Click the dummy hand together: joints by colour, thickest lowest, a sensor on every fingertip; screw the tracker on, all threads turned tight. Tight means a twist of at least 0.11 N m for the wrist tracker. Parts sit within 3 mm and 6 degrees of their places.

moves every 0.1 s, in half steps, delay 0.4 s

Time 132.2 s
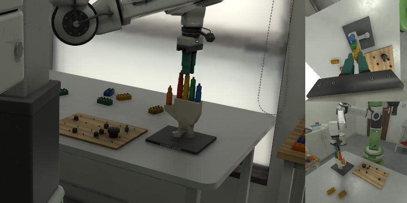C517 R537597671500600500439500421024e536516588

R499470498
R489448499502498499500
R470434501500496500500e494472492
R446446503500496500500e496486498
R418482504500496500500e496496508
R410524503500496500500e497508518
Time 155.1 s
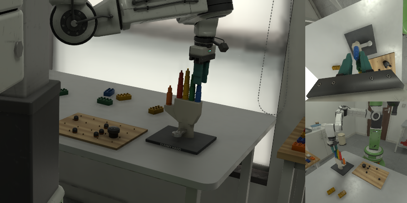C517 R548604665500600500439500420027e540524581

R464424506500496500500
R432444511500496500500
R409482517500496500500e488476517
R401516518500496500500e490492526
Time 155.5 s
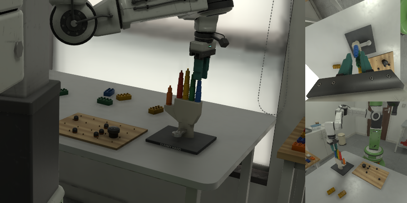C517 R547596665500600500439500420027e539519580

R403540517500496500500e494510531
R407556516498496501500e494522538
R412564515500496500500e493528542
R413568513500496500500e491530543
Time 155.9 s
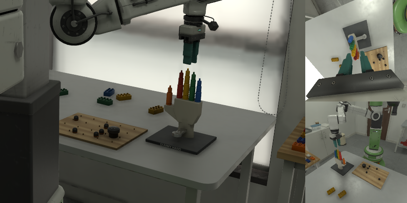C517 R532587667500600500442500419027e537513583

R416568514501496502500e489536547
R414566515501496502500e488540548
R416568514500496500500e483542552
R414568515500496500500e478544556
